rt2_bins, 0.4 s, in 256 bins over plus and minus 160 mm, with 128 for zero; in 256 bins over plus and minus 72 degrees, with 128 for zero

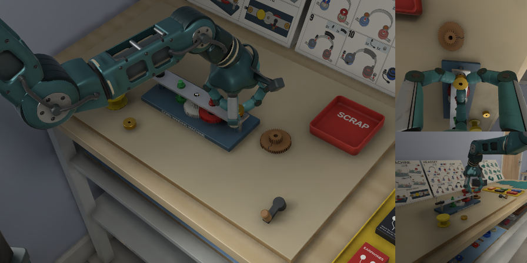R 368 -343 74, 0 0 -100, -51 86 0, 24, tips 0 -21 136, 17 10 135, -17 10 135. Base. Camera -441 -454 894, 67 16 -72, 13 -99 -9

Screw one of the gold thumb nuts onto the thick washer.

0 128 128 128 129 128 55 245 128 133 125 123 125 124 134 125 124 128 128 128
